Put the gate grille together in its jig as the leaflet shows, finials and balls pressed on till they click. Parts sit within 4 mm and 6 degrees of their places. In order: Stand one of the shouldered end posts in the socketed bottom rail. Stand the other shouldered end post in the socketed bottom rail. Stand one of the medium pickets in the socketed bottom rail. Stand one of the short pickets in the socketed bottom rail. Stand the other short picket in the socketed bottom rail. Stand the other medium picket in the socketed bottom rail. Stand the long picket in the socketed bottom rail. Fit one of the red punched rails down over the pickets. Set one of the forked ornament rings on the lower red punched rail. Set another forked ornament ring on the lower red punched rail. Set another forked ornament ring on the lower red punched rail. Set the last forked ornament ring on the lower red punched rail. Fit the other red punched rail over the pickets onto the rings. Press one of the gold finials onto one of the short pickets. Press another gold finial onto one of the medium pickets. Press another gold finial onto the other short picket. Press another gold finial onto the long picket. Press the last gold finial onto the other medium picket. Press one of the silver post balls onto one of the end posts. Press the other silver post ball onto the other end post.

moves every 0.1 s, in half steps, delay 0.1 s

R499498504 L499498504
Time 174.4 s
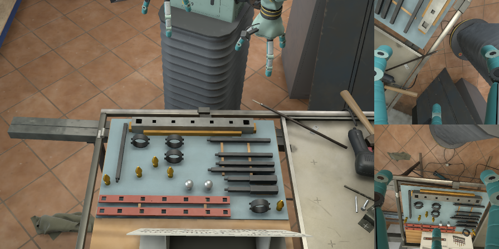C551 R481707532500600500591500458142t500418647i571541647m429541647e426664572 L556720502500600500409500542142t500582647i571459647m429459647e615657542

B503500503
B510499510
B520499521
B529499531
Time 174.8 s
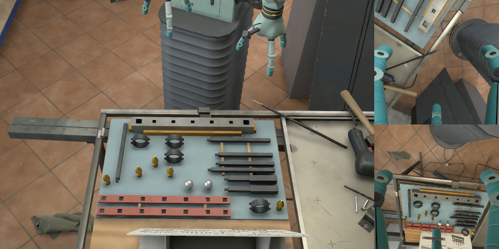C551 R482706529500600500592500460142t500418647i571541647m429541647e426664566 L558720501499600500408500539142t500582647i571459647m429459647e615657541

B538499540
B545498547
B551498553
B553499556
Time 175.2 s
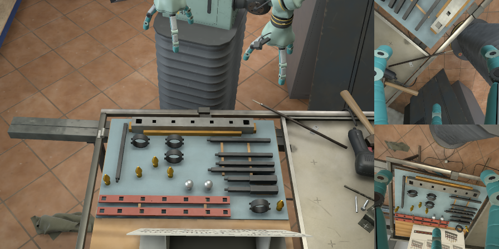C551 R486707507500600500596500472142t500418647i571541647m429541647e426665539 L565720490500600500404500527142t500582647i571459647m429459647e616657537

B554499556
B552499555
B549499551
B543499545
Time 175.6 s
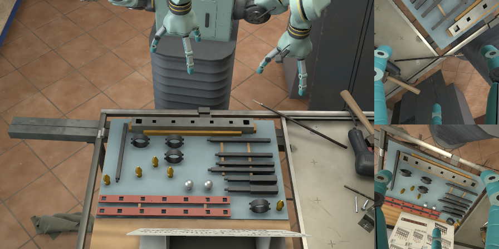C551 R495707484500600500599500487142t500418647i571541647m429541647e430664506 L576720479500600500401500512142t500582647i571459647m429459647e620657535

B536498537
B527498529
B517499518
B507500508
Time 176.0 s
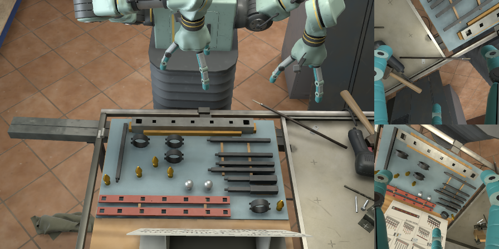C551 R501707472500600501600500496142t500418647i571541647m429541647e435664489 L582720473500600500400500504142t500582647i571459647m429459647e621657534

hold
hold
L499496501
hold
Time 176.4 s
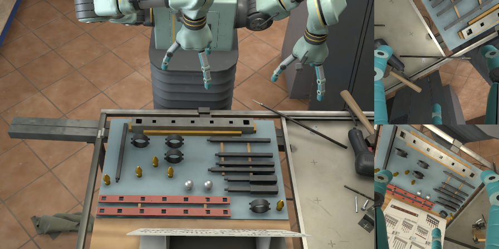C551 R502706473500600500600500496142t500418647i571541647m429541647e435664488 L582720475500600500400500503142t500582647i571459647m429459647e621657533

hold
hold
hold
hold
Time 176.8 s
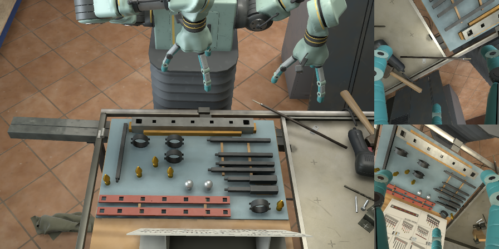C551 R502707472500600500600500496142t500418647i571541647m429541647e435664488 L582720474500600500400500503142t500582647i571459647m429459647e621657533

hold
hold
hold
hold
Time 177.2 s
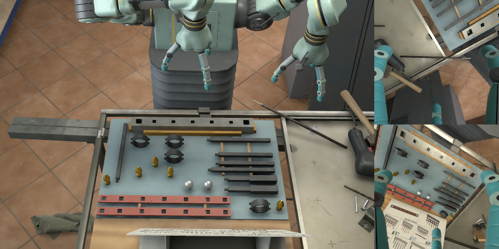C551 R502707472500600500600500496142t500418647i571541647m429541647e435664488 L582720474500600500400500503142t500582647i571459647m429459647e621657533

hold
L502496504500498500500
L507494507499494501500
L514492508497490503500
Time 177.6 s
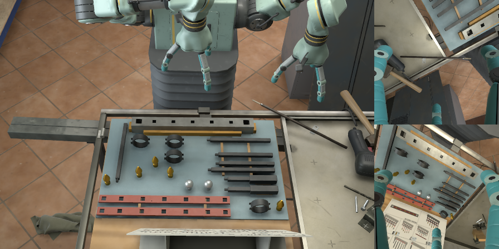C551 R502707472500600500600500496142t500418647i571541647m429541647e435664488 L583720474499600500400499503142t500582647i571459647m429459647e621657533

L521490509497486503500
L530490509496482504500
L537488513495478506500
L543490516493472507500e524516539
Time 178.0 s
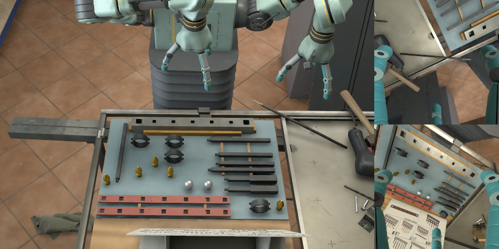C551 R502707472500600500600500496142t500418647i571541647m429541647e435664488 L587719475497600498400497493142t500582647i571459647m429459647e624660537

L549488518495470509500
L553492520495466511500
L556494522496462513500
L557498524495460514500
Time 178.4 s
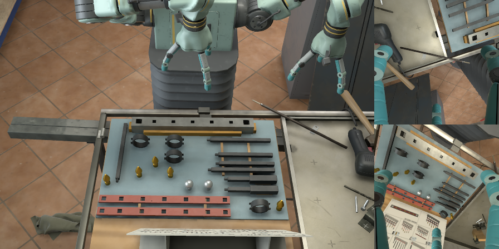C551 R502707472500600500600500496142t500418647i571541647m429541647e435664488 L596718478491599494403490476142t500582647i571459647m429459647e630664545

L559502525496458516500e538546550
L557508527496458519500e538552550
L556514525498456523500
L550520525501456525500
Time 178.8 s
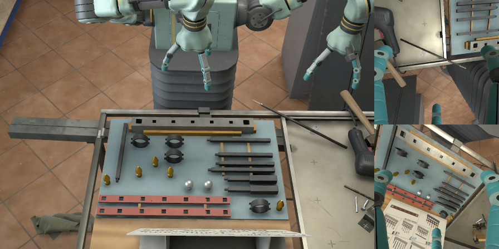C551 R502707472500600500600500496142t500418647i571541647m429541647e435664488 L605719481483598489413480454142t500582647i571459647m429459647e636673554

L546526521502458527500
L540534519504460528500
L532538513505462530500e536590517
L520544508507464531500e534596507
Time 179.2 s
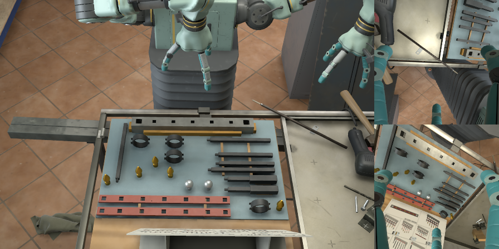C551 R502707472500600500600500496142t500418647i571541647m429541647e435664488 L612724484470594484430468436142t500582647i571459647m429459647e643686560

L508546500509466531500e531598493
L500548492512470531500e526596481
L487546485515474531500e522594465
L478544477516478529500e517590453
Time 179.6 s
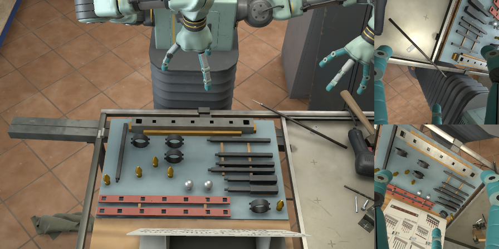C551 R502707472500600500600500496142t500418647i571541647m429541647e435664488 L613732482457589483450461423142t500582647i571459647m429459647e647701559

L465540470518482525500e512586440
L456534465519486523500e506576429
L446528461520488519500e500568421
Re504502498 L439520457520490516500e496556414
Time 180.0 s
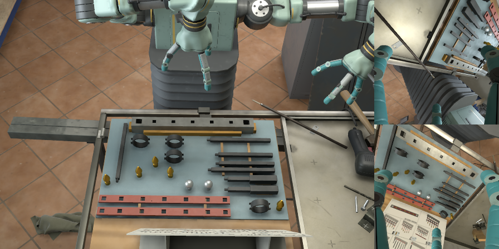C551 R502707472500600500600500496142t500418647i571541647m429541647e435664488 L607738477446583488462463415142t500582647i571459647m429459647e649713549

L434512454520494511500e489546407
Re506500497 L429502453519496507500e484528403
Re503500500 L425496451520496502500e479514397
Re504500501 L428492454518496495500e474498402
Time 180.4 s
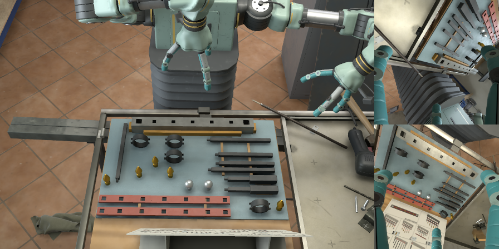C551 R502707472500600500600500496142t500418647i571541647m429541647e435664488 L596740469442581496467471410142t500582647i571459647m429459647e647719535

Re504500501 L434488457518496490500e470486406
L439484459517496485500e468474412
L448484459515494481500e465464415
L456484462512492476500e465454426
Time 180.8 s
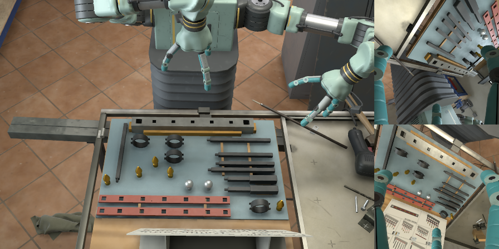C551 R502707472500600500600500496142t500418647i571541647m429541647e435664488 L586738462448585503467483407142t500582647i571459647m429459647e642716521

L466486463510490471500e464446433
L478486465508488469500e463438440
L486486468506486467500e465440450
L496484469505486466500e465436459
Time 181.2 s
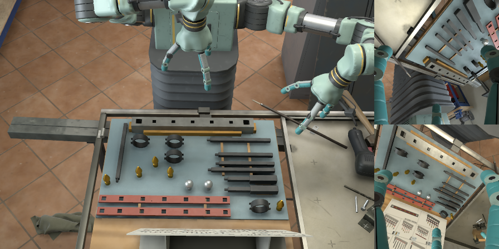C551 R502707472500600500600500496142t500418647i571541647m429541647e435664488 L583737456462592505471493405142t500582647i571459647m429459647e637707511

L502482472503484467500e466438466
L508480474500484467500e468438473
L511478477499484469500e470444477
L512476481499484472500e471448481
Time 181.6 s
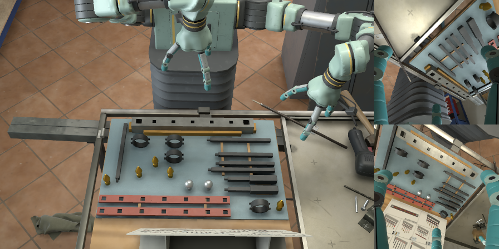C551 R502707472500600500600500496142t500418647i571541647m429541647e435664488 L584734451479598504479499402142t500582647i571459647m429459647e632697507

L514476485498484473500e473450485
L515476487498486476500e477458489
L515478490498488479500e480464492
L515478492498490482500e481468493
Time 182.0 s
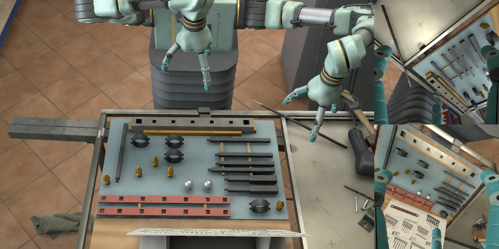C551 R502707472500600500600500496142t500418647i571541647m429541647e435664488 L587731448492600502487501401142t500582647i571459647m429459647e628690506

L510482495497492486500e484472496
L508484497497492489500
L504488498
hold
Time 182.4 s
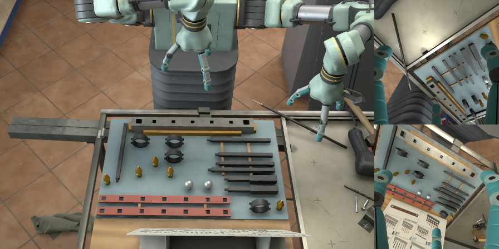C551 R502707472500600500600500496142t500418647i571541647m429541647e435664488 L589729447499600500492500400142t500582647i571459647m429459647e627686506

hold
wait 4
L495494506
hold
hold
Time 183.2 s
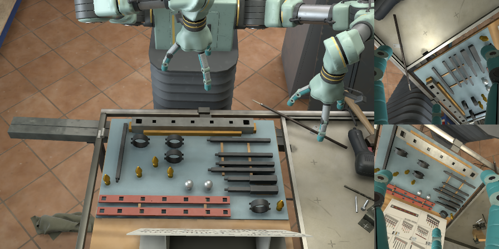C551 R502707472500600500600500496142t500418647i571541647m429541647e435664488 L589728447499600500492500400142t500582647i571459647m429459647e627686506

hold
hold
R482502499500490500500t500507500i494496500m506496500 L479512496t500492500i493504500m507504500
R464506494500480500500t500512500i490494500m510494500 L457530490501498499500t500488500i489506500m511506500
R440512488500468500500t500511500i490494500m510494500 L427554481t500489500i490506500m510506500
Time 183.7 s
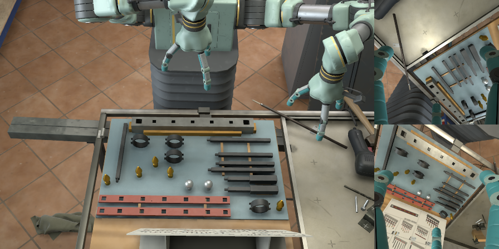C551 R500707472500600500600500500135t500424647i565537647m435537647e433664488 L587730447499600500492500400134t500575647i565462647m435462647e626686504

R423516485500460500500t500509499i491495499m509495499 L406570475501496499500t500491500i491505500m509505500
R413518481500454500500t500506500i491495500m509495500 L393580471499496499500t500494500i490506500m510506500
R407520482500450500500t500505500i490495500m510495500 L389586469t500495500i490506500m510506500
R409520480500448500500t500506500i490494500m510494500 L387586471499496501500t500495500i491506500m509506500
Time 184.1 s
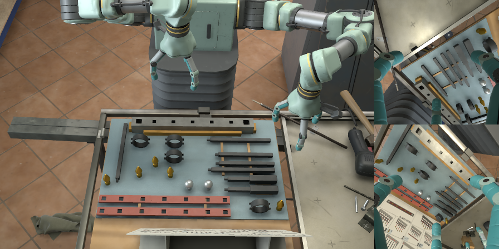C551 R487710468500600500597500524111t500434647i554531647m446531647e422667490 L572742442501600500494501400109t500565647i553469647m447469647e619692494

R410520481500448500500t500507500i490494500m510494500 L389588469499496501500t500493500i490506500m510506500
R410520481500448500500t500508500i490494500m510494500 L387586468499496501500t500492500i490506500m510506500
R409520480500448500500t500508500i490494500m510494500 L387588468500496500500t500492500i490505500m510505500
R407520479500448500500t500508500i490494500m510494500 L387586468500496500500t500492500i490506500m510506500
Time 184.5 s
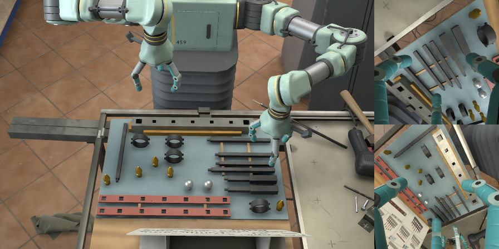C551 R473714465500600500586500550087t500443647i542524647m458524647e410670493 L554756437501600500496500400086t500557647i542476647m458476647e608699482

R407518479500448500500t500508500i490494500m510494500 L390584471t500492500i490506500m510506500
R409518480500448500500t500509500i489494500m511494500 L404574473499496501500t500491500i489506500m511506500
R410518481500448500500t500510500i490495500m510495500 L423560480t500491500i489506500m511506500
R410520481497448500500t500512500i495497500m505497500 L450538489t500488500i489506500m511506500
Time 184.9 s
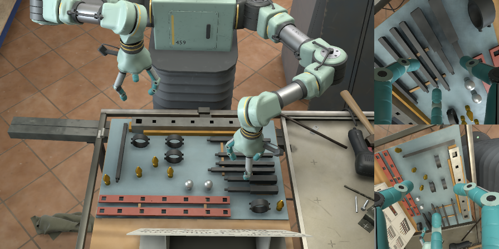C551 R458717461500600501568499573062t500454647i531518647m470518647e400672498 L538769432501600501498501400061t500547647i530483647m470483647e595707473

R410520481497448500500t500512500i496498500m504498500 Lt500488500i489506500m511506500
R410520481499448501500t500512500 Lt500487500i495503500m505503500
R412518480500448500500t500506498i490494497m510494497 Lt500487499i495503499m505503499
R412518480500448500500t500503500i499500500m501500500 Lt500487500
